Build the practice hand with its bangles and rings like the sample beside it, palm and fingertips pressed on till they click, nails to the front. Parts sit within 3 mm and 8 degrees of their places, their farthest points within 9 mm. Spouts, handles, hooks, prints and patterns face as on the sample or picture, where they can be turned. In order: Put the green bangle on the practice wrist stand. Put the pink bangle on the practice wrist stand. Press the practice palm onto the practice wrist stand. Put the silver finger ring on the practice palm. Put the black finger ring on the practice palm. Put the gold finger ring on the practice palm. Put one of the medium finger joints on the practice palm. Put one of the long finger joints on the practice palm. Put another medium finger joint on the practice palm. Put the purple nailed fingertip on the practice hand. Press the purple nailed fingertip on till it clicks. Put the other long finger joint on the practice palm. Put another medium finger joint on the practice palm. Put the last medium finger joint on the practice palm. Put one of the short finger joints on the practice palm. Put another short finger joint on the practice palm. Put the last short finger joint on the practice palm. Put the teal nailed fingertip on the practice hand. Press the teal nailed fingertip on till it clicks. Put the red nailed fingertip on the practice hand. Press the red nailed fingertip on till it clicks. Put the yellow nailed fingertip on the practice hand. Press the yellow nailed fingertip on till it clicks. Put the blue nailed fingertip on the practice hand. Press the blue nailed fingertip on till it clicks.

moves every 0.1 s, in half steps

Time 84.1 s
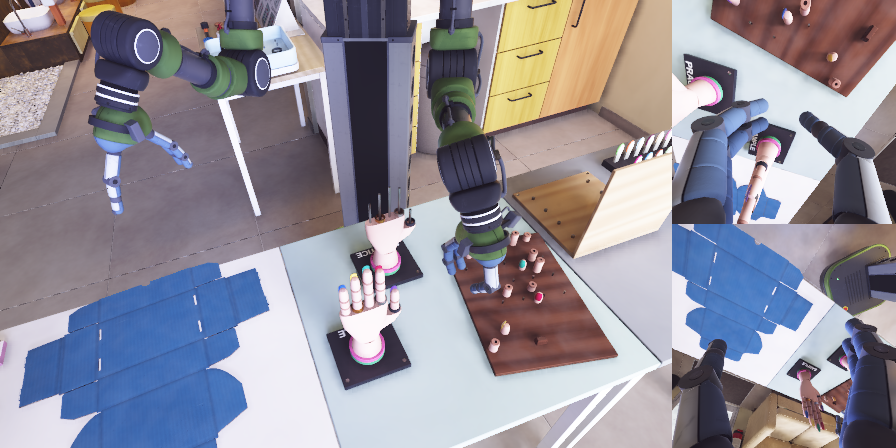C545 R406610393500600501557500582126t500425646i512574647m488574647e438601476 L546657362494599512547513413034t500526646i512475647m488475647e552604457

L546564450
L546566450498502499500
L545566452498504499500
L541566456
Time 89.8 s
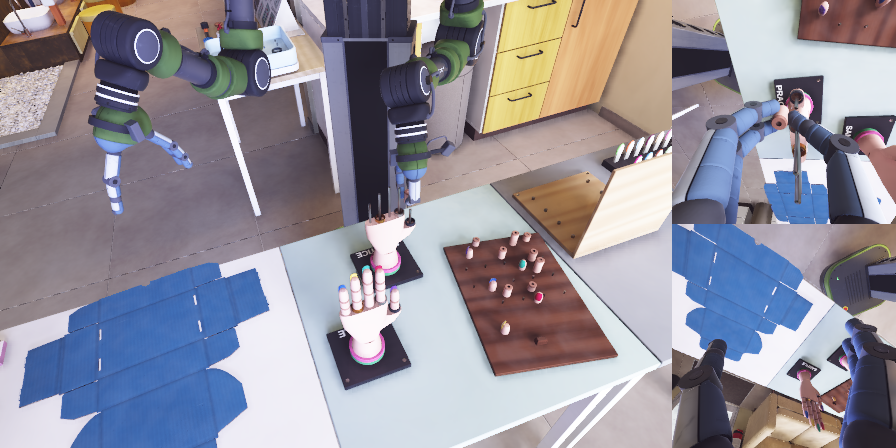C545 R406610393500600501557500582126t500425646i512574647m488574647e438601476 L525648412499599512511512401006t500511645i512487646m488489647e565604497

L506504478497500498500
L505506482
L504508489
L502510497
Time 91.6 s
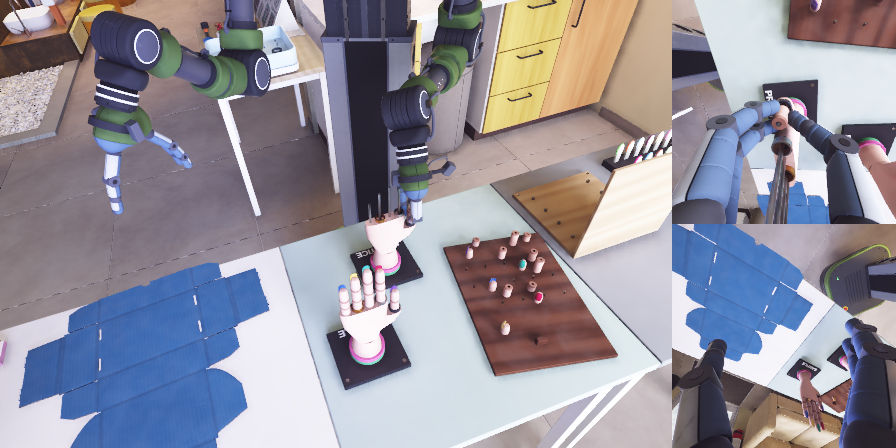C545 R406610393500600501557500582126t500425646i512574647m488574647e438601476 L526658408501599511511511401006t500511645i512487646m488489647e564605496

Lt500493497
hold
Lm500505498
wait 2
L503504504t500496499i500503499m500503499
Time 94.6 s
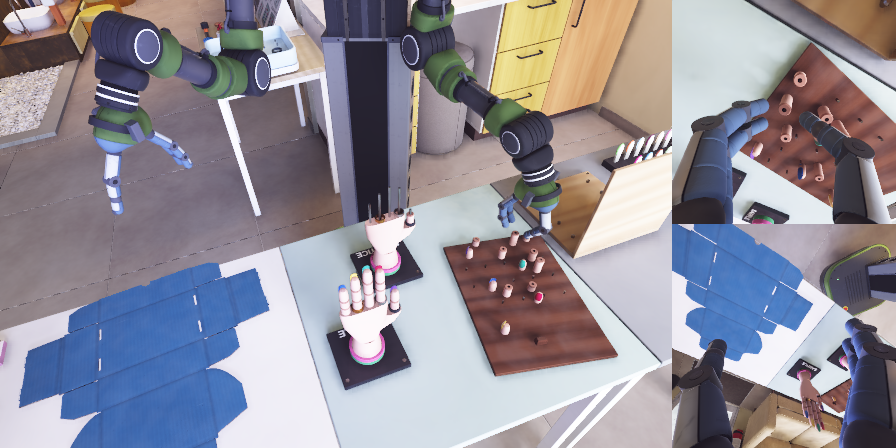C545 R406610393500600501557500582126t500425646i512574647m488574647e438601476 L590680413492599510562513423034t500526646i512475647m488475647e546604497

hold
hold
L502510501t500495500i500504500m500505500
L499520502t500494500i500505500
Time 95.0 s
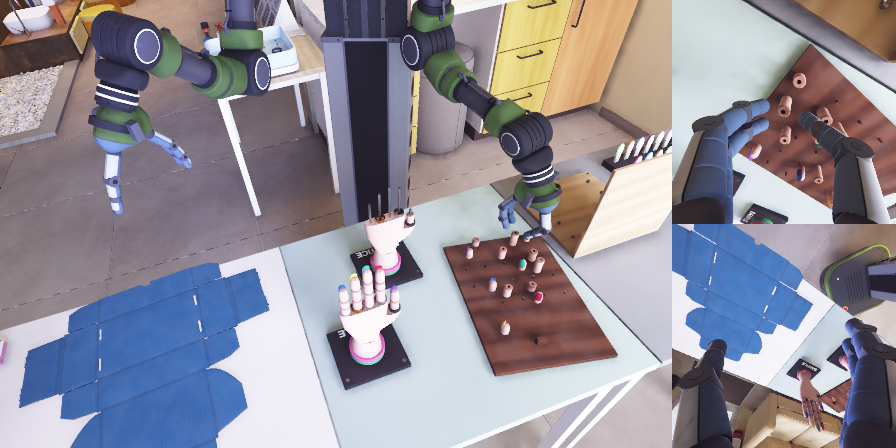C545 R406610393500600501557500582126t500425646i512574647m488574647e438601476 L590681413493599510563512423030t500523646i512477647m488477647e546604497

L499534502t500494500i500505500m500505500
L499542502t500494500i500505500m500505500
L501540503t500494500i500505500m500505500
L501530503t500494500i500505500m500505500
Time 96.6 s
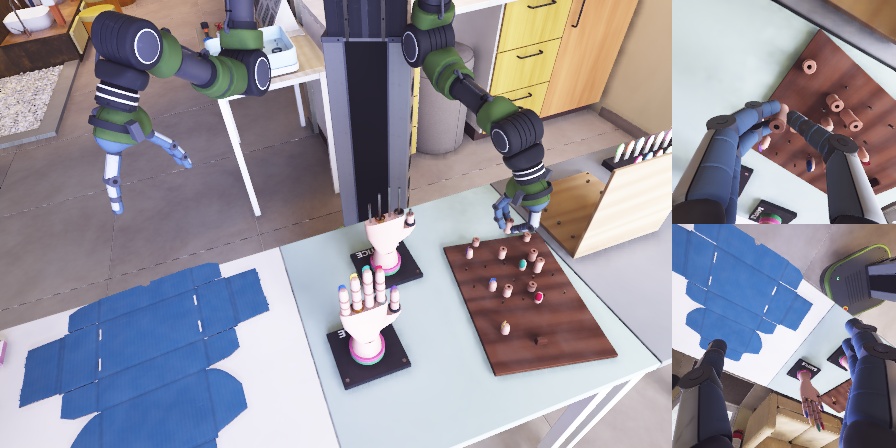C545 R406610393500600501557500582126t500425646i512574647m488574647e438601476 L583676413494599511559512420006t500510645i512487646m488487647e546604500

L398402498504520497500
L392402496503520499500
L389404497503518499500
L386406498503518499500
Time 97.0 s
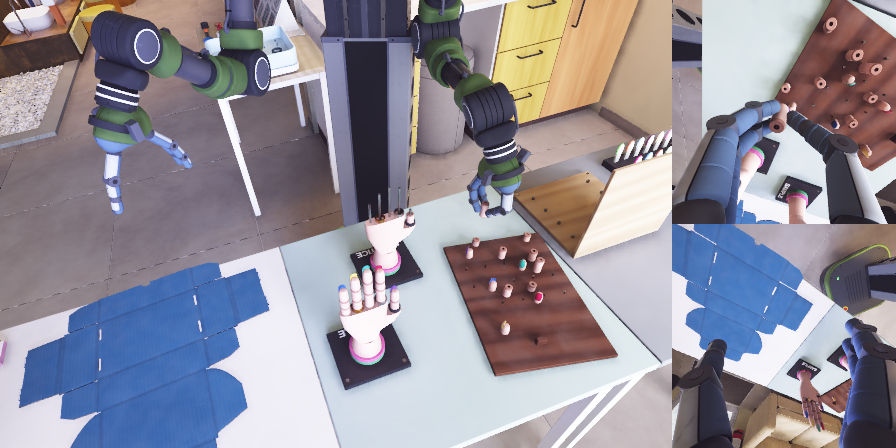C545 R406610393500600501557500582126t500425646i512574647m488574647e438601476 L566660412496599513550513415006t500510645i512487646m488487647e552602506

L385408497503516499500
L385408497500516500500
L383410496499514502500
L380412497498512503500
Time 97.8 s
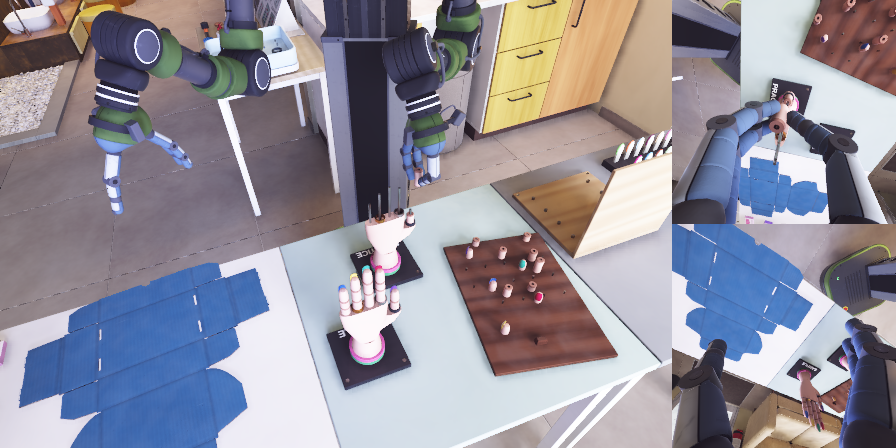C545 R406610393500600501557500582126t500425646i512574647m488574647e438601476 L528632410497599511538512408006t500510645i512487646m488487647e562605493

L411458498
L436480500
L462494502
hold
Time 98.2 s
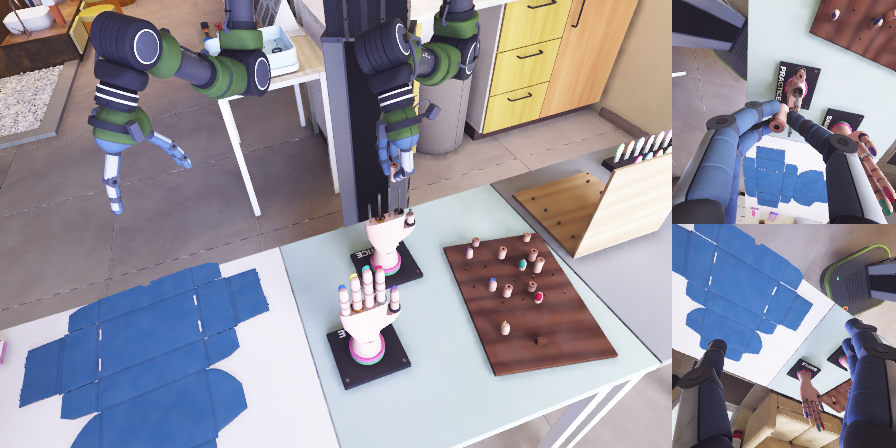C545 R406610393500600501557500582126t500425646i512574647m488574647e438601476 L517629410496599511537512408006t500510645i512487646m488487647e559606485

hold
hold
hold
L506500494499502502500
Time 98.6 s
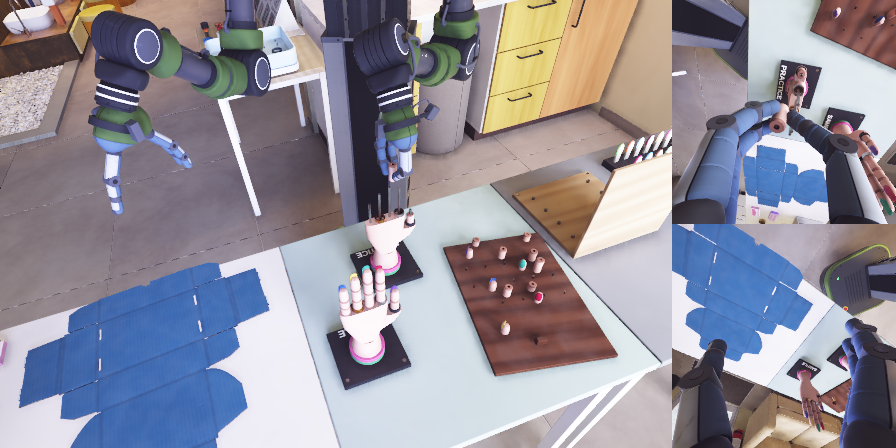C545 R406610393500600501557500582126t500425646i512574647m488574647e438601476 L517629410496599511537512408006t500510645i512487646m488487647e558606484

L511502488
L515504481499504502500
L516504479
L513506485
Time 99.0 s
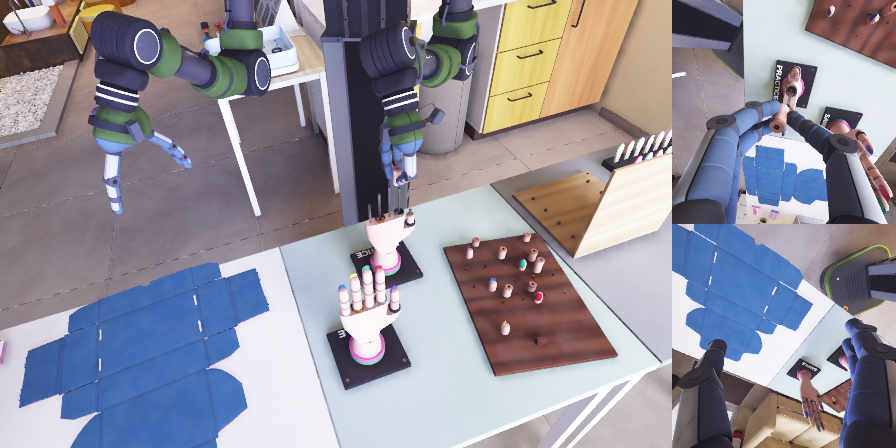C545 R406610393500600501557500582126t500425646i512574647m488574647e438601476 L519629407495599511535512407006t500510645i512487646m488487647e558606484

L509508492
L504512497
L502514501
hold
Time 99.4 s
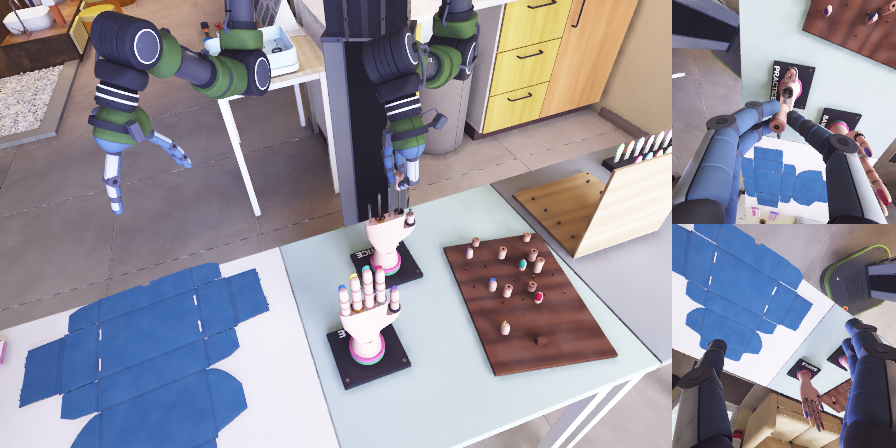C545 R406610393500600501557500582126t500425646i512574647m488574647e438601476 L519632406495599511535512407006t500510645i512487646m488487647e558606484

L502506501
L502502501
hold
hold
L501510503
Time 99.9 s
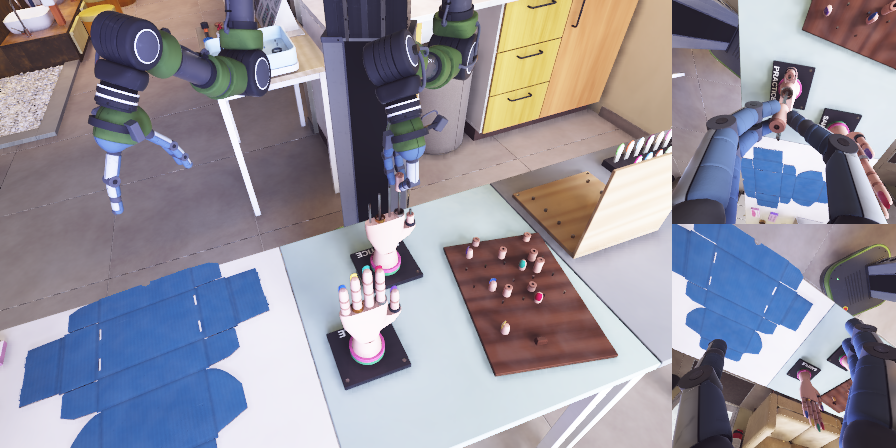C545 R406610393500600501557500582126t500425646i512574647m488574647e438601476 L520632406495599511535512407006t500510645i512487646m488487647e558606485

L501526503
L501548503
L503562504499502497500
L503566502
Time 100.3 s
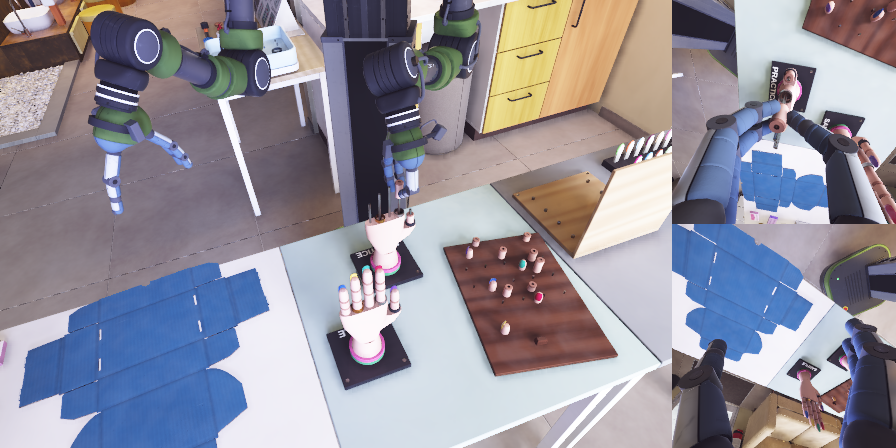C545 R406610393500600501557500582126t500425646i512574647m488574647e438601476 L520637406495599511535512407006t500510645i512487646m488487647e559606486

L503562502
L502548501500500500500
L501536503
L501520503
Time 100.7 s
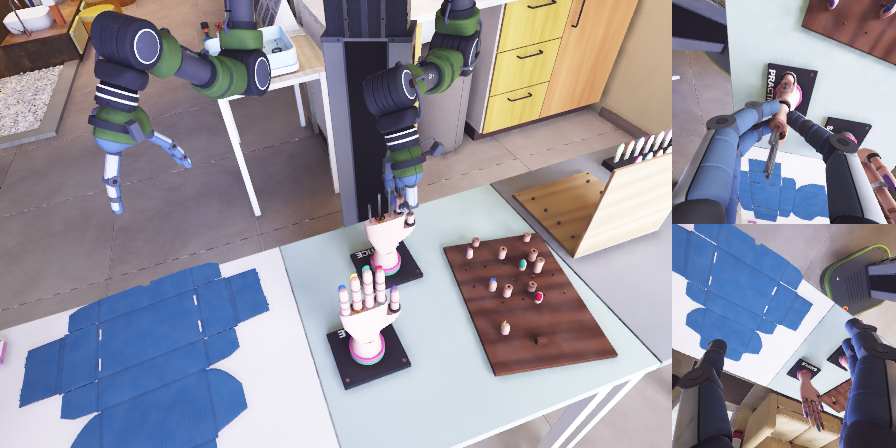C545 R406610393500600501557500582126t500425646i512574647m488574647e438601476 L520647406496599511534512407006t500510645i512487646m488487647e560606488

hold
hold
hold
L502504501t500493497i500506498m500507497
L502506501t500498499i500502499m500502499
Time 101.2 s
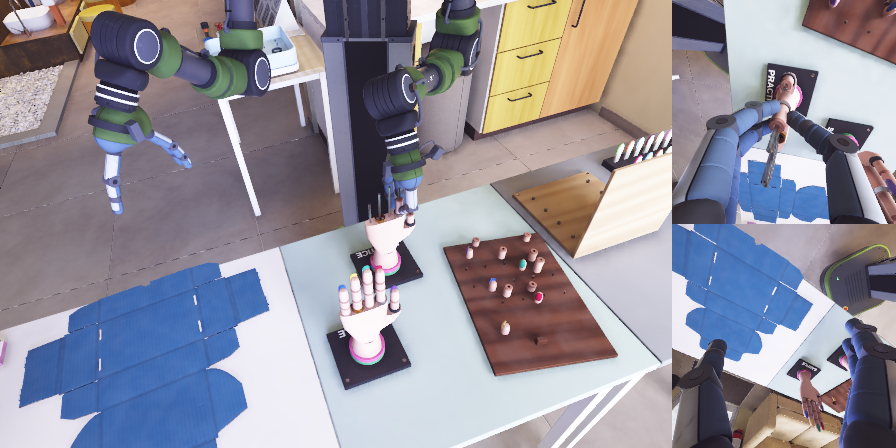C545 R406610393500600501557500582126t500425646i512574647m488574647e438601476 L520648406496599511534512407006t500510645i512487646m488487647e561606489

Lt500501500i500499500m500499500
L501500503t500502500i500498500m500498500
L501482503t500503500i500497500m500497500
L501460503t500504500i500496500m500496500
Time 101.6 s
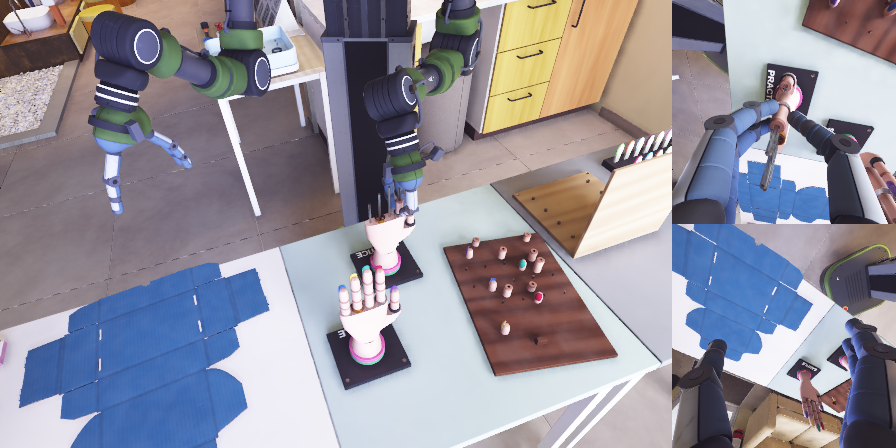C545 R406610393500600501557500582126t500425646i512574647m488574647e438601476 L520649406496599511535512407011t500513645i512485646m488484647e561606489

L502432501t500513500i500488500m500488500
L502414501i500491500m500492500
L509414500500498500500t500509500
L522428501500496500500
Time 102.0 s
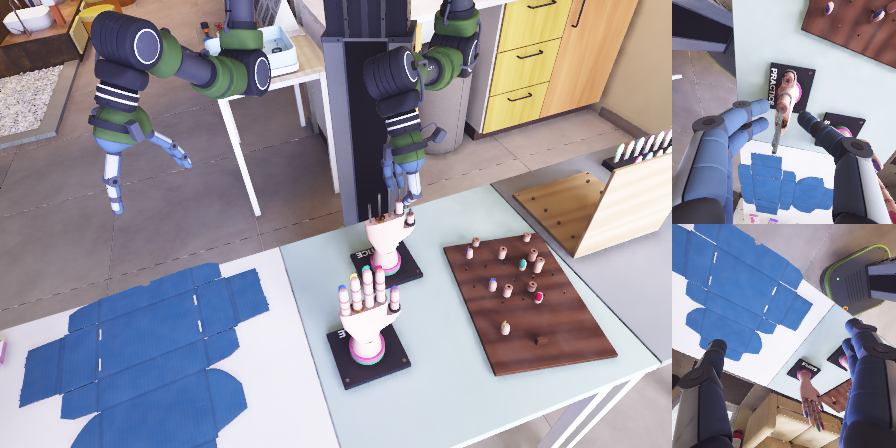C545 R406610393500600501557500582126t500425646i512574647m488574647e438601476 L520637406496599511535512407032t500525645i512476646m488475647e559606486

L547460501500488500500
L573494500500480500500
L594528500500470500500
L608554499500464500500
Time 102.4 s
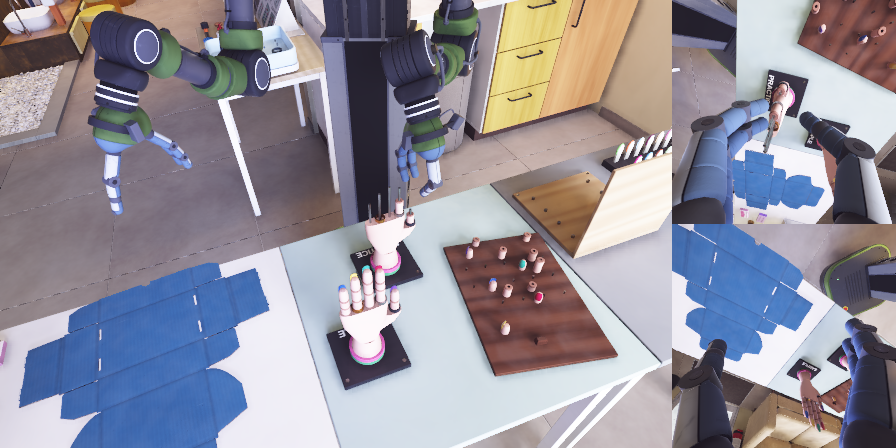C545 R406610393500600501557500582126t500425646i512574647m488574647e438601476 L530634405495599511543512411034t500526645i512475646m488475647e559606489

L613570499500460500500
L613580499500460500500
L610586500501458498500
L607590498499458497500
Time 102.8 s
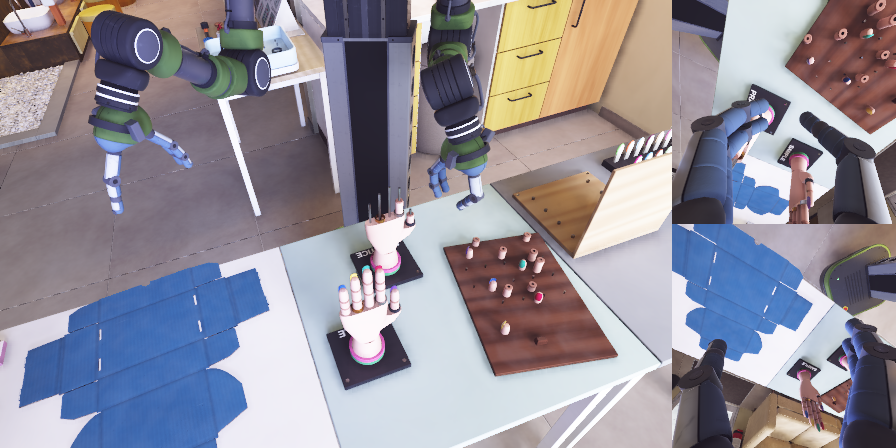C545 R406610393500600501557500582126t500425646i512574647m488574647e438601476 L548646405492599510562513423034t500526645i512475646m488475647e558605496

L606594500499458497500
L604596499498458499500
L601598500498458499500
L598600498498458499500
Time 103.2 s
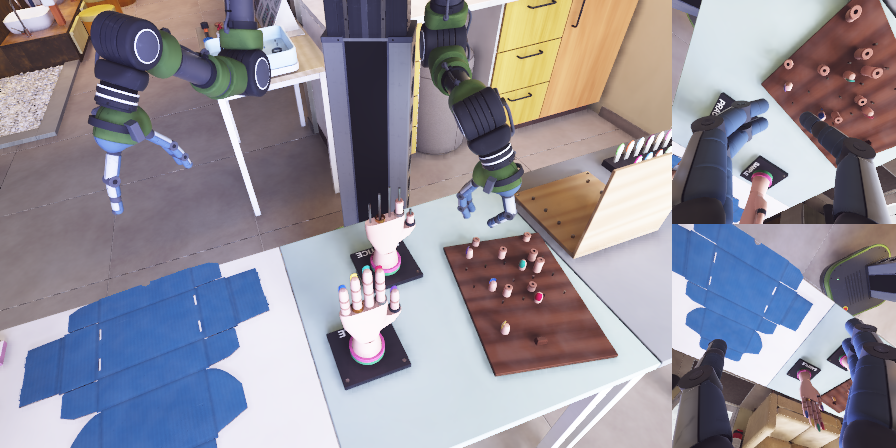C545 R406610393500600501557500582126t500425646i512574647m488574647e438601476 L564661404490599508578513439034t500526645i512475646m488475647e554605497

L591598498498460499500
L581594500498466499500
L560580499499476497500
L539562499499486497500
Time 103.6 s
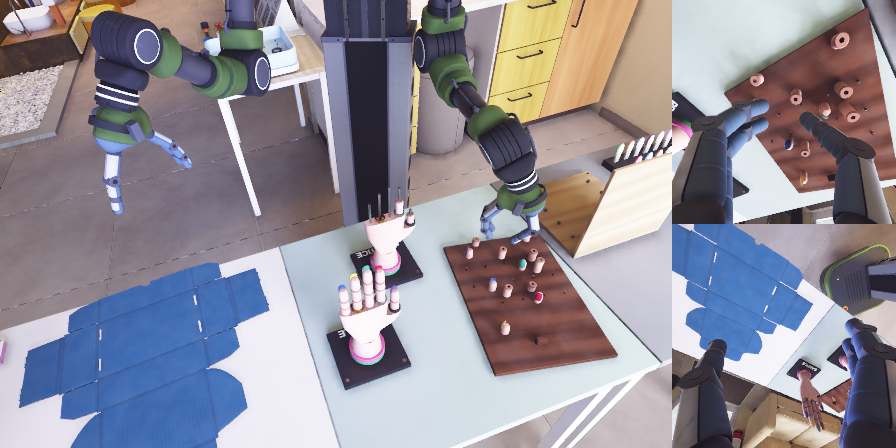C545 R406610393500600501557500582126t500425646i512574647m488574647e438601476 L578676404488599506589513456034t500526645i512475646m488475647e552605493

L521538503
L510518503
hold
hold
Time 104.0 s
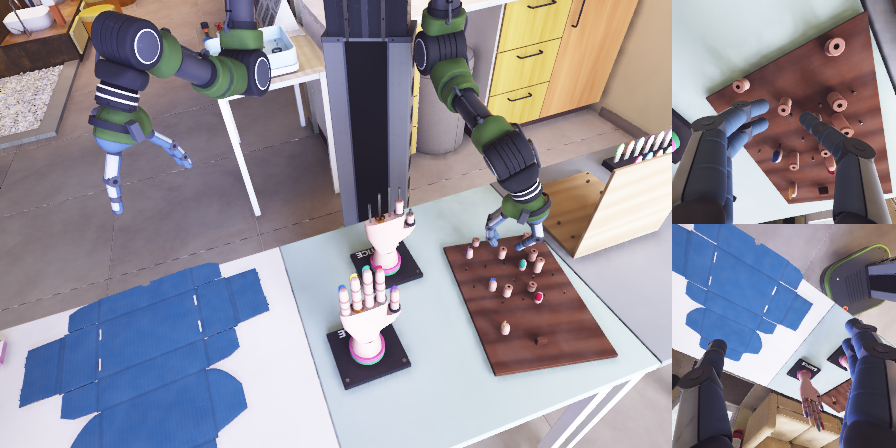C545 R406610393500600501557500582126t500425646i512574647m488574647e438601476 L580681404489599505590512458034t500526645i512475646m488475647e552606491

hold
L500508500t500495500i500505500m500505500
L500520500
L499534502t500495500m500505500
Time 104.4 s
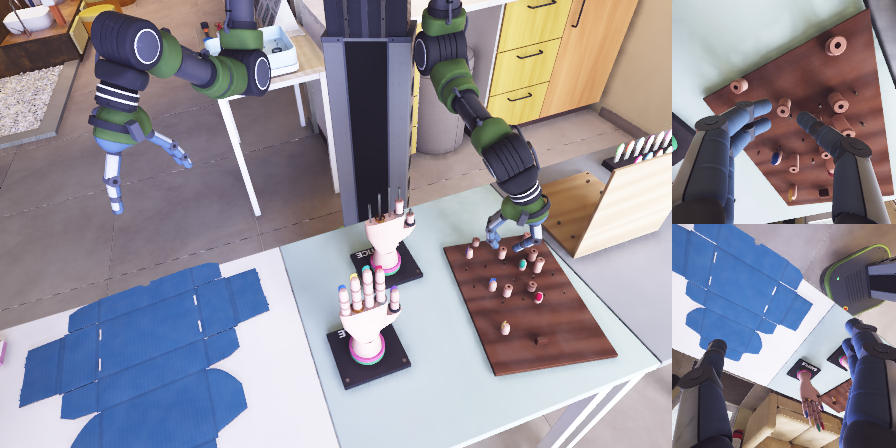C545 R406610393500600501557500582126t500425646i512574647m488574647e438601476 L580683404489599505590512458026t500522645i512479646m488479647e552606491

L499542502t500495500i500505500m500506500
L501538503t500495500i500505500m500505500
L501530503t500495500i500505500m500506500
Lt500495500i500505500m500506500
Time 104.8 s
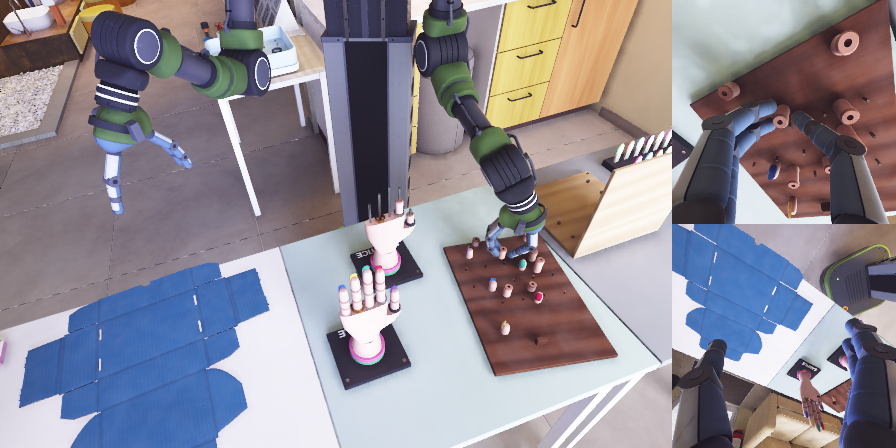C545 R406610393500600501557500582126t500425646i512574647m488574647e438601476 L580689404489599505590512458015t500516645i512484646m488485647e552606489

Lt500495500i500505500m500506500
Lt500495500i500505500m500506500
Lt500499500i500505500m500501500
Lt500501500i500502500
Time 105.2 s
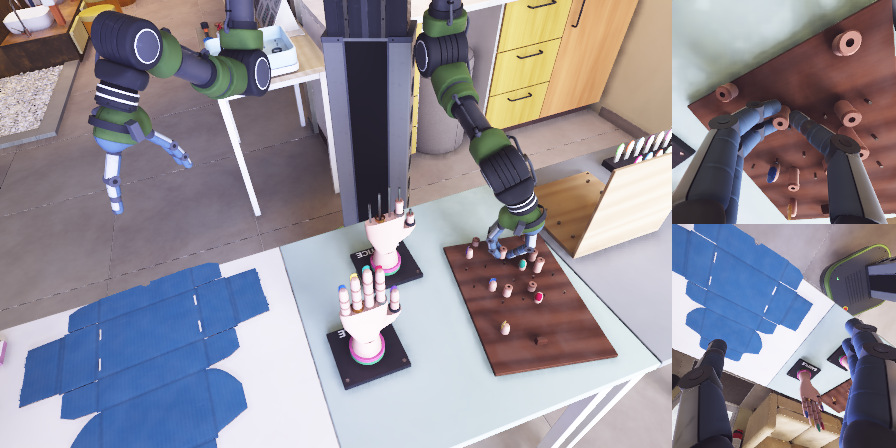C545 R406610393500600501557500582126t500425646i512574647m488574647e438601476 L580690404489599505590512458008t500514646i512488647m488488647e552606489

L499498502t500495498i500502499m500505498
L500484500t500490496i500504498m500508497
L498468499
L486446492500502500500t500492497i500505498
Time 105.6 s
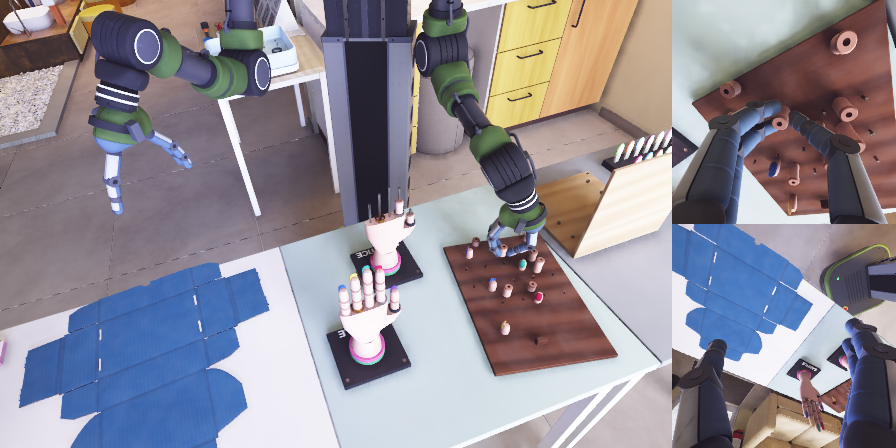C545 R406610393500600501557500582126t500425646i512574647m488574647e438601476 L580687404489599505590512458006t500512645i512488647m488489647e552606489

L468430484500506500500
L444414473500516500500
L426406465499524502500
L411402462499530502500
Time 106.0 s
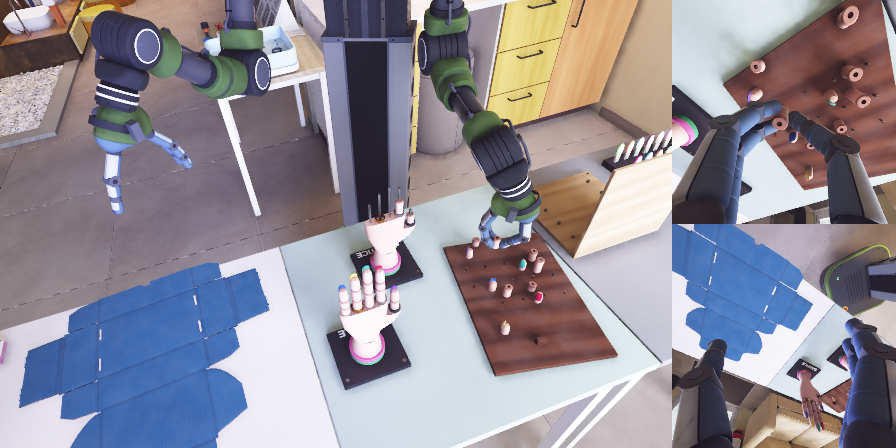C545 R406610393500600501557500582126t500425646i512574647m488574647e438601476 L571673399490599506586511451006t500512645i512489647m488489647e553606490

L404402462501534503500t500492497i500507497m500508497
L401402465502534501500t500491496m500509496
L398402470502534501500t500490496i500508497m500510496
L394404477500534500500
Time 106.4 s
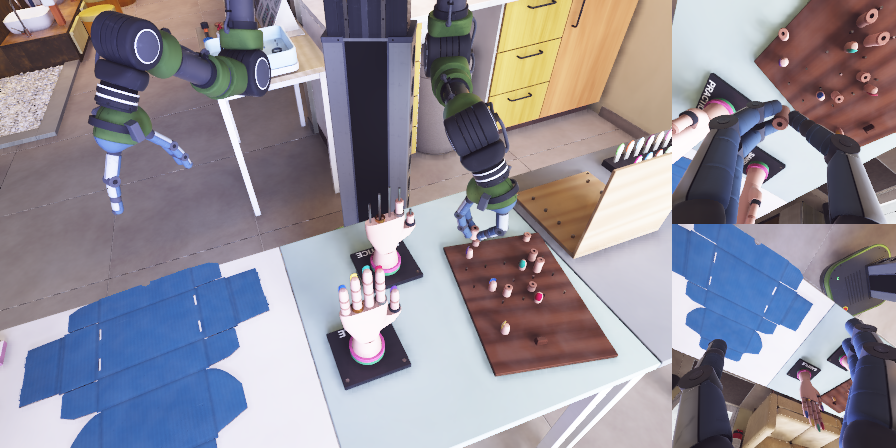C545 R406610393500600501557500582126t500425646i512574647m488574647e438601476 L555658393492599508575512435005t500512645i512489646m488490647e555606487

L392406485499534502500
L391408494499534502500
L389408502501534503500
L387412512502534501500
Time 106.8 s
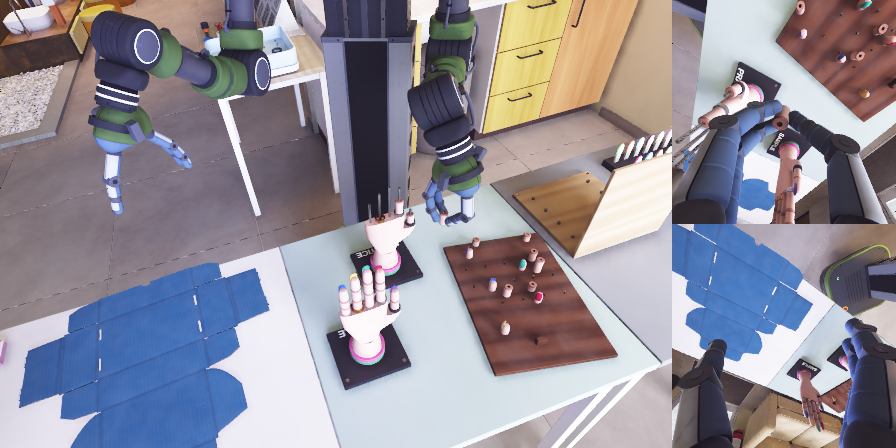C545 R406610393500600501557500582126t500425646i512574647m488574647e438601476 L540645392493599509563511423005t500512645i512489646m488490647e555606482

L385416520502534501500
L384422531502534501500
L383428537501534503500
L390446541501530503500
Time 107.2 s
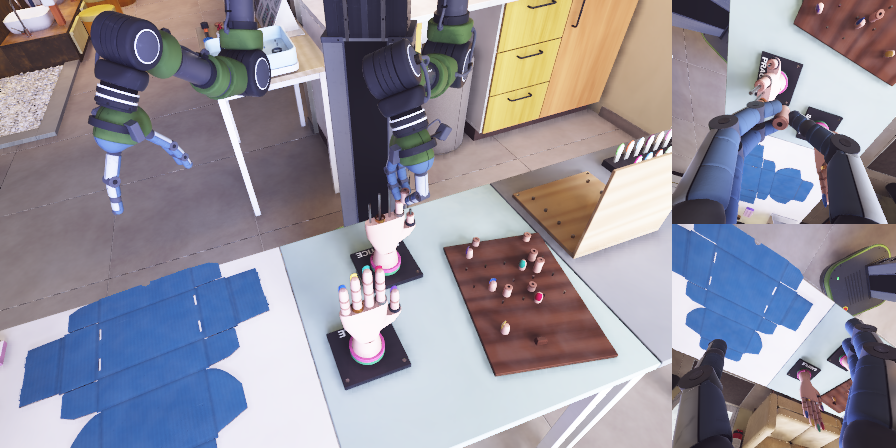C545 R406610393500600501557500582126t500425646i512574647m488574647e438601476 L518630396495599510545512412005t500512645i512489646m488490647e553606476

L403466542501524503500
L428492535
L454512525500508500500
L476518514
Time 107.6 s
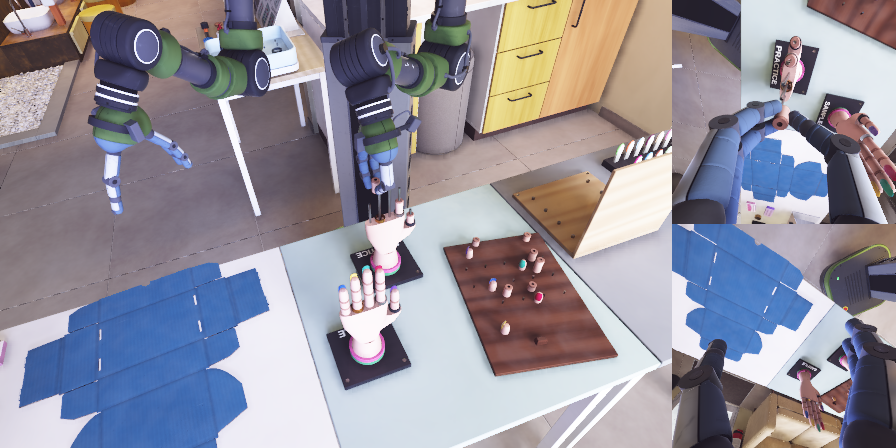C545 R406610393500600501557500582126t500425646i512574647m488574647e438601476 L507629401496599511538512408005t500512645i512489646m488490647e551606474

hold
hold
L502500501501500503500
hold
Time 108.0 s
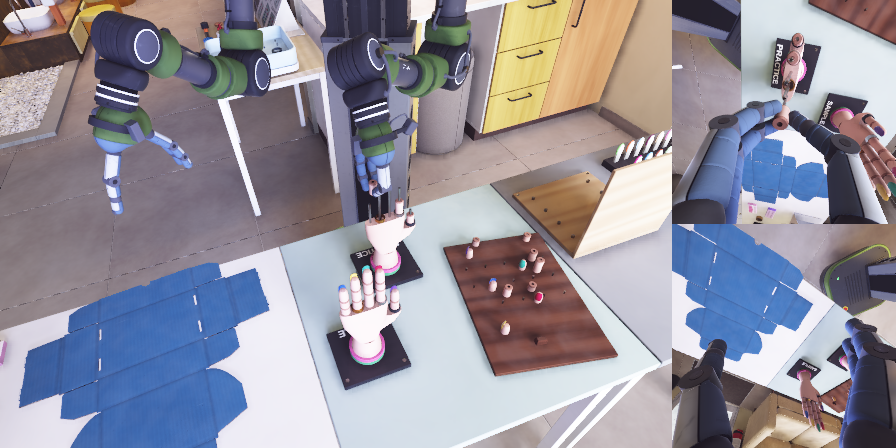C545 R406610393500600501557500582126t500425646i512574647m488574647e438601476 L506630401496599511537512408005t500512645i512489646m488490647e551606474

hold
hold
L506500506
L511502509498500499500
L515504511
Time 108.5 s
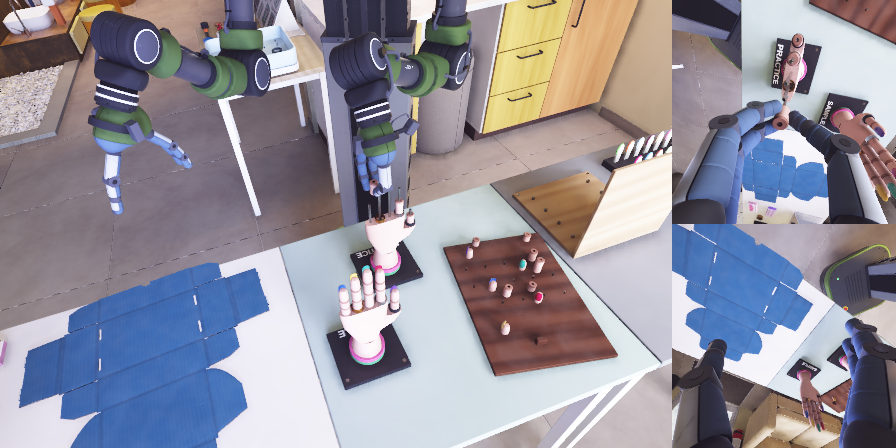C545 R406610393500600501557500582126t500425646i512574647m488574647e438601476 L507630402495599511537512408005t500512645i512489646m488490647e551606475

L516504512
L513506510498500499500
L509508505
L505510503
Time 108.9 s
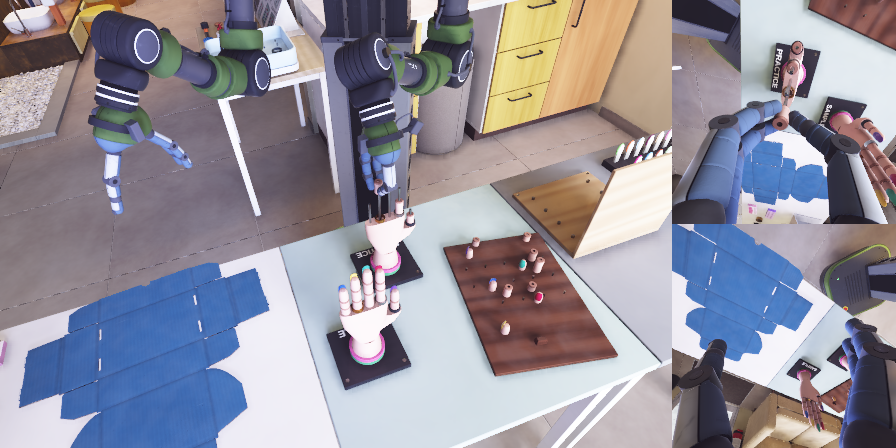C545 R406610393500600501557500582126t500425646i512574647m488574647e438601476 L509631403496599510537511408005t500512645i512489646m488490647e553606477

L502512501
L501510503
hold
hold
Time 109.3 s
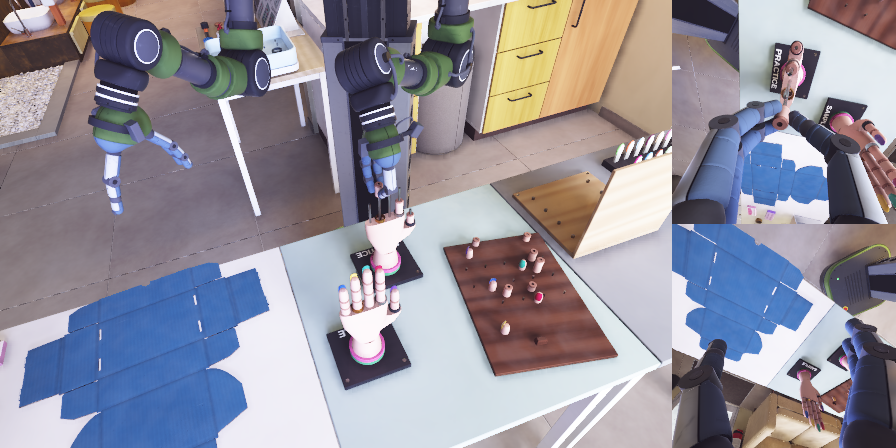C545 R406610393500600501557500582126t500425646i512574647m488574647e438601476 L509633403496599510537511408005t500512645i512489646m488490647e554606478

hold
hold
L502512501
L502526501
L502548501
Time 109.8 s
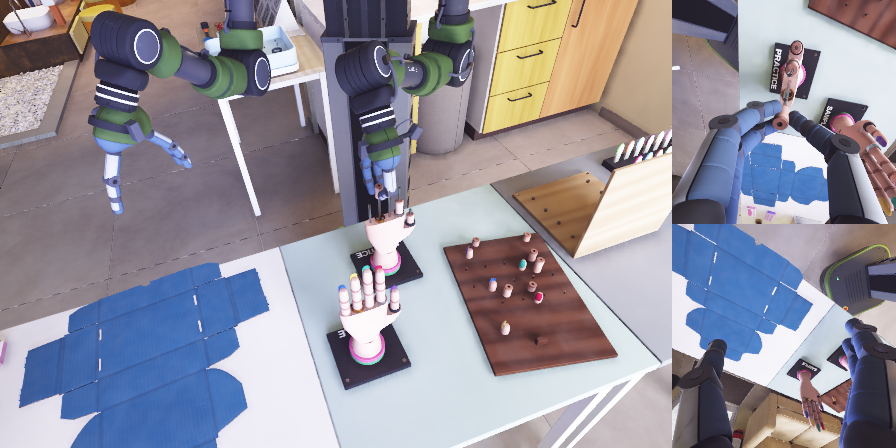C545 R406610393500600501557500582126t500425646i512574647m488574647e438601476 L509635403496599510537511408005t500512645i512489646m488490647e554606478

L503562502498500499500
L503566502
L504562500
L502548501498500499500
